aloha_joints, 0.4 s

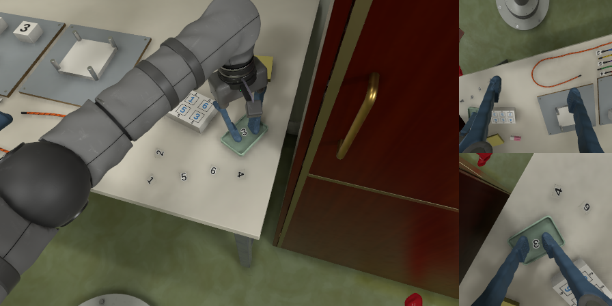R joints 65 -6 53 43 86 116 71, 663 -385 22, -9 -8 -99, -67 75 0, 25. L joints 92 15 -81 94 135 -123 96, 492 -11 237, 0 0 -100, 44 90 0, 124. Camera 314 -488 582, 45 19 -87, 27 -96 -7
[1.598, 0.260, -1.411, 1.644, 2.358, -2.154, 1.681, 1.00, 1.132, -0.100, 0.921, 0.749, 1.502, 2.030, 1.242, 0.20]

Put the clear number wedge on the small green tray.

[1.598, 0.261, -1.411, 1.645, 2.358, -2.154, 1.681, 1.00, 1.139, -0.107, 0.918, 0.770, 1.481, 2.060, 1.215, 0.23]
